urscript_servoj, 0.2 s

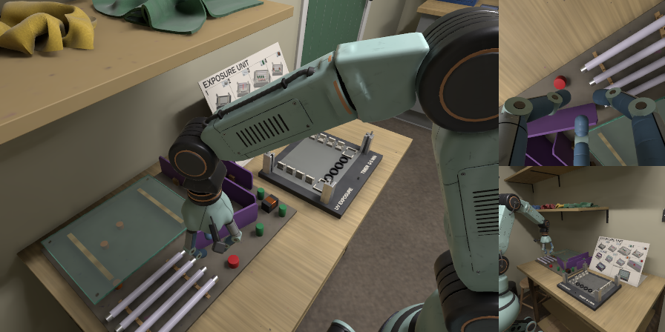R joints -21 9 105 -5 56 -2, 401 149 140, 0 -1 -100, 90 43 -1, 31, tips 0 -24 146, 21 12 146, -20 12 146. Torso joints 171. Base. Camera 116 413 690, 44 -61 -66, -80 -60 2
servoj([-0.3654, 0.1591, 1.8385, -0.0955, 0.9737, -0.0289])
rq_move(199)
set_thumb([0.000, -0.024, 0.146])
set_index([0.021, 0.012, 0.146])
set_middle([-0.020, 0.012, 0.146])
set_torso([0.171])
set_base([0.000, 0.000, 0.0000])

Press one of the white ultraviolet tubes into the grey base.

servoj([-0.4447, 0.2377, 1.8099, -0.1046, 0.9278, 0.2154])
set_index([0.021, 0.012, 0.147])
set_middle([-0.021, 0.012, 0.147])
